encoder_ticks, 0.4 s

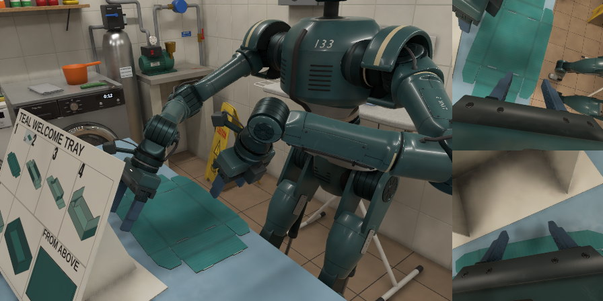R joints 65 10 -69 70 -148 76 57, 646 -40 34, 58 -2 -81, -3 -100 1, 80. L joints 66 48 -64 107 -86 73 -33, 452 107 103, 5 -55 -84, -100 -7 -1, 58. Torso joints 391. Base. Camera 829 644 477, -52 -75 -41, -81 59 -4
2790,2164,1264,2842,362,2911,2699,80,2794,2597,1318,3269,1068,2876,1672,58,391,0,0,2048

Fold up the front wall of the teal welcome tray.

2774,2156,1253,2816,348,2881,2703,80,2775,2596,1305,3294,1052,2865,1672,50,391,0,0,2048
